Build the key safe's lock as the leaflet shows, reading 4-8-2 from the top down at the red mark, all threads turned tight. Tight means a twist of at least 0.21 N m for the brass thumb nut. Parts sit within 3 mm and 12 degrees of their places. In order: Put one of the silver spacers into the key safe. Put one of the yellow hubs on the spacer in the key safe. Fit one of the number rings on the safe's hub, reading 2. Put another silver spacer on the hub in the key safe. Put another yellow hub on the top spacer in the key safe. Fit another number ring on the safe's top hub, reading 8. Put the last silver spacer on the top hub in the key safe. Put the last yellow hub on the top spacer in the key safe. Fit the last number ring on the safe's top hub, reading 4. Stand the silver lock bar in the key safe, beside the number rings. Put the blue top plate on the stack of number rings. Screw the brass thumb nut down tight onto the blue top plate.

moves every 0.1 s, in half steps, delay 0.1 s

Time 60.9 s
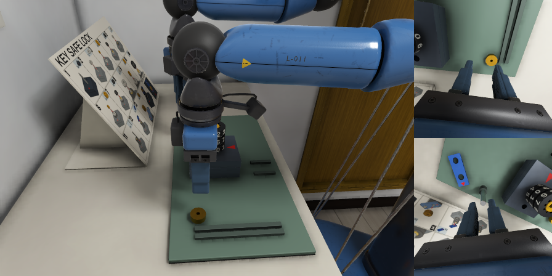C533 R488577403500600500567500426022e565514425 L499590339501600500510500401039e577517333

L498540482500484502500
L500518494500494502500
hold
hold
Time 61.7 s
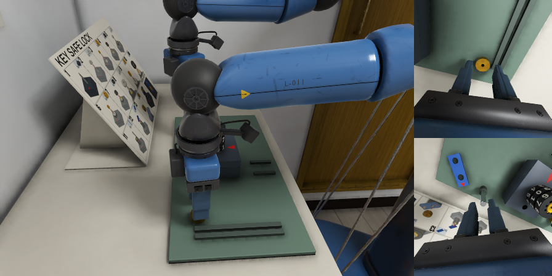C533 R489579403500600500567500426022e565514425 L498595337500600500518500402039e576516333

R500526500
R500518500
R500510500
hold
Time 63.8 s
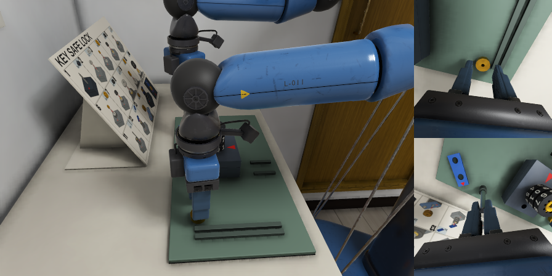C533 R489572403500600499567499426011e566514425 L498596337500600500518500402039e576516333

R512412462502490500500
R518432434500486500500
R522464416500482500500
R524500412500480498500
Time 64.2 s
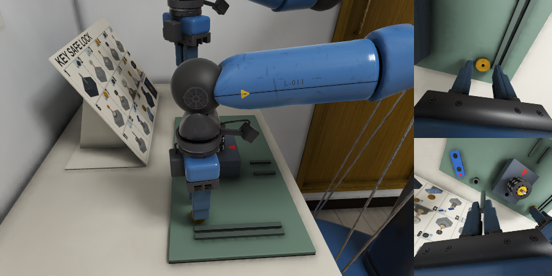C533 R492555392499600500573500431011e565513419 L498595337500600500518500402039e576516333

R520532422500482498500
R514556442500486500500
R510560468498492502500
R504544488
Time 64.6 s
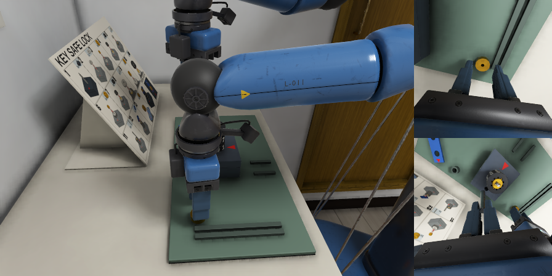C533 R496565377500600500581500441011e566512414 L498596337500600500518500402039e576516333

R502524498500500500500
R500508502
hold
L500500500
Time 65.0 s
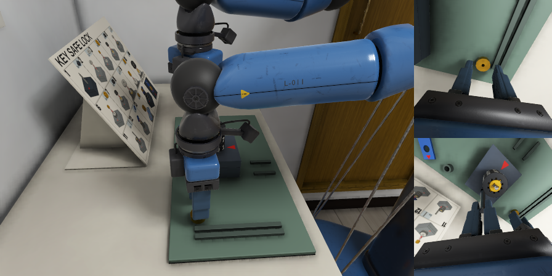C533 R496568376500600500581500441011e567512414 L498595337500600500518500402039e576516333

hold
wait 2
R502498500
hold
hold
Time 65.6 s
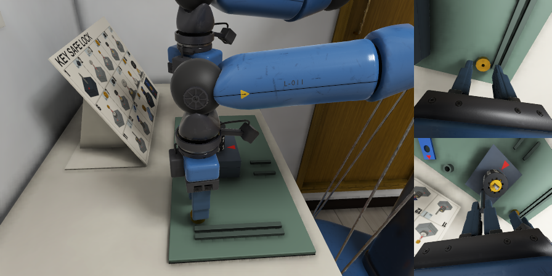C533 R496568376500600500581500441011e567512414 L498596337500600500518500402039e576516333

hold
R502512500
R502524500500498500500
R502530500
R500530500
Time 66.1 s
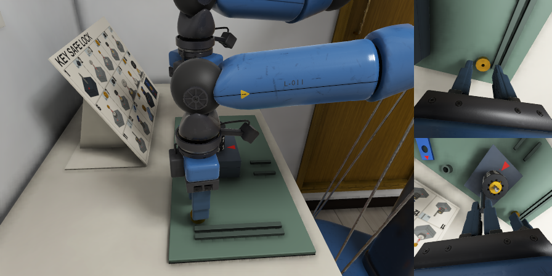C533 R496572376500600500581500442011e567512414 L498596337500600500518500402039e576516333

R500520500
hold
hold
R500498500500500500510
R500498500500500500509
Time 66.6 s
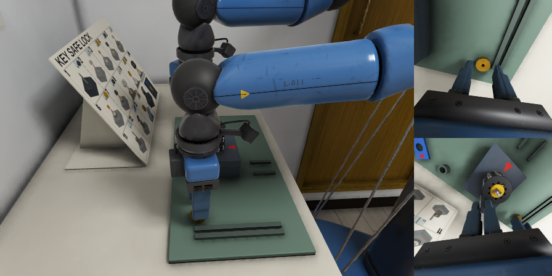C533 R496576376500600500581500442011e567512414 L498596337500600500518500402039e576516333

hold
R502500500
R502498500
R500484500
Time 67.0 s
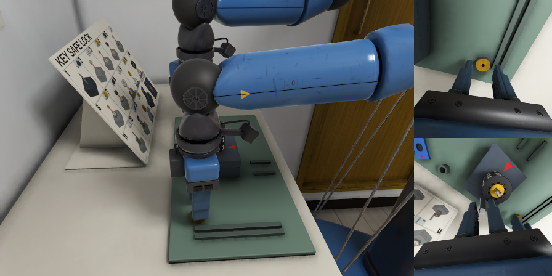C533 R496575376500600500581500442020e567512414 L498596337500600500518500402039e576516333

R500470500
R500462500
R500464504500500500520
R498476522500504500500
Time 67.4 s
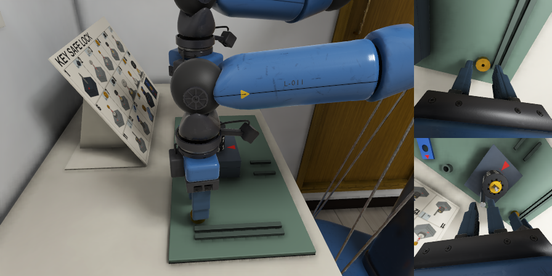C533 R496568377500600500581500442020e567512414 L498596337500600500518500402039e576516333

R496494546500506500500
R494510576500508500500
R492526604500512500500
R488554616500514500500
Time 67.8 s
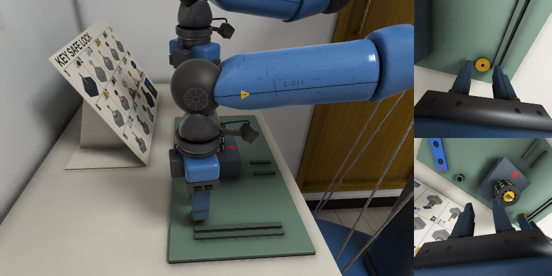C533 R494570393500600500577500437040e569515421 L498596337500600500518500402039e576516333

R488580618500514500500
R490596612500514500500
R490596598500512500500
R494572570500508500500
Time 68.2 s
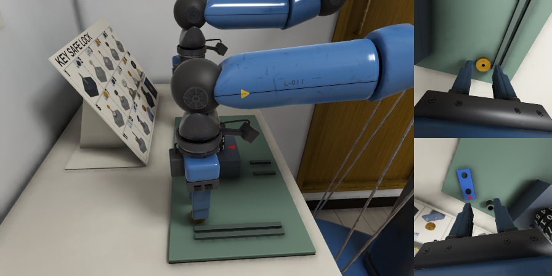C533 R492592419501600499570499428040e569517431 L498596337500600500518500402039e576516333

R496544544500506502500
R498520520
hold
hold
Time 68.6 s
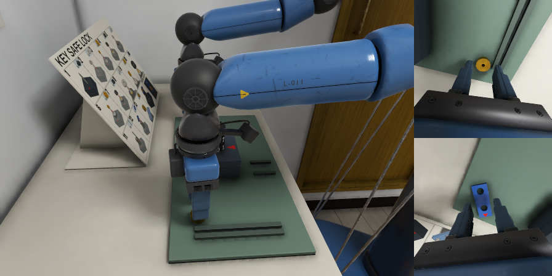C533 R492596423500600499568500427040e569516433 L498596337500600500518500402039e576516333

hold
hold
hold
R498500500
hold
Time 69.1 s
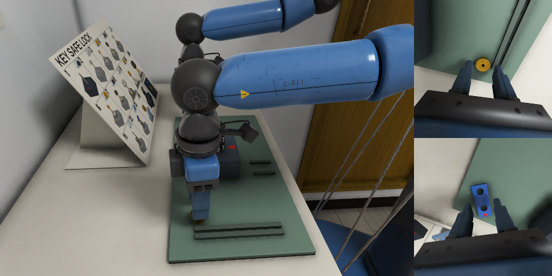C533 R491596423500600499568500427040e568516433 L498596337500600500518500402039e576516333

hold
hold
R498510498502500498500
R496520498504498496500
R498524498
